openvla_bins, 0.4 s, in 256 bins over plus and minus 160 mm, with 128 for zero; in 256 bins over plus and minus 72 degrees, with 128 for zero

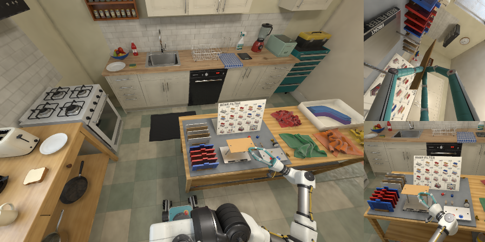R 479 202 854, -78 -50 37, 3 -62 -79, 0, tips 0 -9 199, 4 3 199, -4 3 199. Base. Camera 992, -1 -61 -79

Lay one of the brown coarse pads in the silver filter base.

130 130 131 129 128 128 11 128 128 128 128 128 128 128 128 128 128 128 128
